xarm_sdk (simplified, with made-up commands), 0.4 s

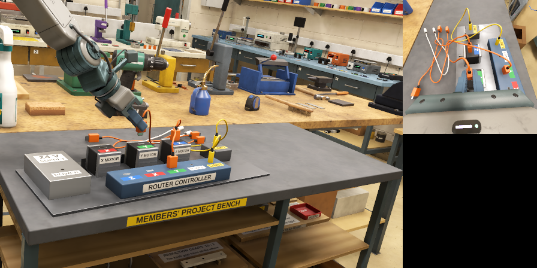R 577 14 112, 72 5 -69, 8 -100 0, 12. Base. Camera 110 -858 398, 58 77 -28, 82 -56 15
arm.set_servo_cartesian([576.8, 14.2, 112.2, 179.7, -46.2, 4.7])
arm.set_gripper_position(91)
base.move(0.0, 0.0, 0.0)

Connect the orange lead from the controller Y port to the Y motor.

arm.set_servo_cartesian([577.9, 10.2, 103.1, 179.3, -47.1, 4.8])
arm.set_gripper_position(0)
